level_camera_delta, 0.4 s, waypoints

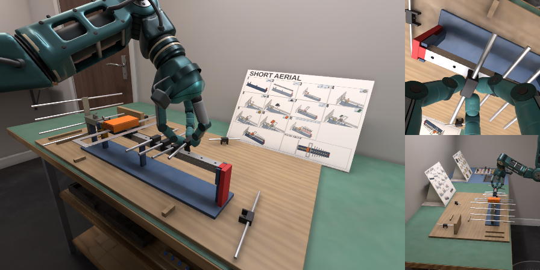R -23 165 385, 16 98 14, -77 4 64, 14, tips 0 -19 152, 11 6 151, -13 7 151. Base. Camera 315, 2 38 93, 100 -5 0

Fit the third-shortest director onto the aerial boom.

R495508505502500499486t500508496i502497500m502494498 B500500500
